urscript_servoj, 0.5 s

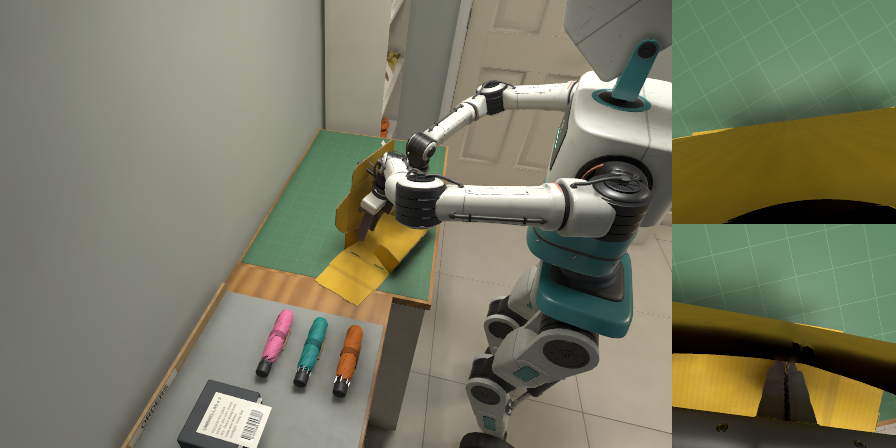R joints 71 20 -93 88 66 -79 79, 481 -66 16, 11 -2 -99, -15 -99 0, 2. L joints 86 21 -109 86 74 -62 62, 538 81 40, 24 -3 -97, -16 -99 0, 44. Torso joints 382. Base. Camera 215 923 851, 34 -67 -66, -89 -46 1
servoj([1.2430, 0.3570, -1.6226, 1.5352, 1.1522, -1.3760, 1.3844]) # right
rq_move(250) # right
servoj([1.4976, 0.3751, -1.9077, 1.5028, 1.2918, -1.0826, 1.0818]) # left
rq_move(167) # left
set_torso([0.382])
set_base([0.000, 0.000, 0.0000])

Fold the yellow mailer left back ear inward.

servoj([1.2316, 0.3483, -1.6293, 1.5127, 1.1546, -1.3649, 1.3665]) # right
rq_move(248) # right
servoj([1.5045, 0.5279, -1.9488, 1.7204, 1.1000, -1.0316, 1.2244]) # left
